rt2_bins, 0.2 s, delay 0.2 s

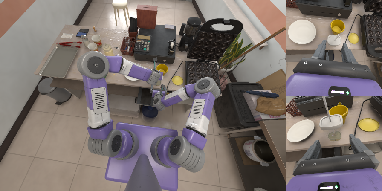R 500 -56 101, 87 4 -48, 5 -100 0, 94. L 521 -24 255, 66 -12 -74, -15 -99 2, 51. Camera 31 7 927, 41 5 -91, 13 -99 0

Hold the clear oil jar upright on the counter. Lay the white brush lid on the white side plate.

0 128 129 126 129 123 127 0 129 125 126 128 129 133 117
